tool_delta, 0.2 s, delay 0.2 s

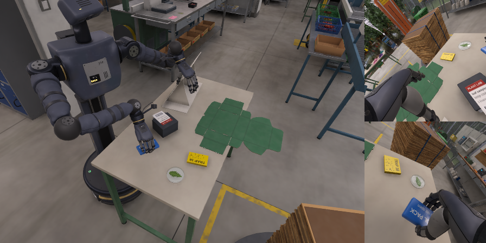R -143 831 714, 0 100 0, 54 0 -84, 53, tips 15 12 124, 21 80 125, 4 80 125, -13 80 122, -28 77 109. L 43 657 1013, 0 100 0, -70 0 71, 96, tips 15 12 123, 21 -106 124, 4 -106 125, -13 -107 122, -28 -104 102. Base. Camera 1721, 3 68 74, 100 -4 0

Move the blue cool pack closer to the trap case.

R562513500500500447485t500515498i500492499m500495499r500498500l500500500 L500500500
